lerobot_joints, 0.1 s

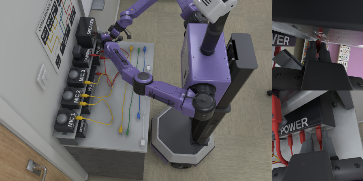R joints 118 70 35 104 91 18 -148, 578 -325 60, 61 35 -71, -2 -89 -45, 23. L joints 83 -20 69 40 -13 2 13, 612 -316 149, 49 -82 -27, 0 -32 95, 11. Torso joints 723. Base. Camera 309 729 1271, 4 -50 -86, -100 -6 -1
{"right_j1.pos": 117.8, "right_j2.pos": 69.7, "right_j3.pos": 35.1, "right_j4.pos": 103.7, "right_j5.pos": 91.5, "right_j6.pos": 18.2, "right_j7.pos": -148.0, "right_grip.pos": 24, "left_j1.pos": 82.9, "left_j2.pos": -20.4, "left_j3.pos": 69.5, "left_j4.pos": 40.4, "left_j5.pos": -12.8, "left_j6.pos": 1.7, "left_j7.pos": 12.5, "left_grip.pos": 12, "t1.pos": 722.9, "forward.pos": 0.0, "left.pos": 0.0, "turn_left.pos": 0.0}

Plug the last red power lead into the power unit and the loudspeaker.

{"right_j1.pos": 116.5, "right_j2.pos": 69.3, "right_j3.pos": 36.1, "right_j4.pos": 102.5, "right_j5.pos": 94.1, "right_j6.pos": 18.1, "right_j7.pos": -150.5, "right_grip.pos": 24, "left_j1.pos": 78.8, "left_j2.pos": -24.9, "left_j3.pos": 73.7, "left_j4.pos": 29.2, "left_j5.pos": -14.2, "left_j6.pos": -4.3, "left_j7.pos": 11.2, "left_grip.pos": 0, "t1.pos": 722.9, "forward.pos": 0.1, "left.pos": 0.0, "turn_left.pos": 0.0}
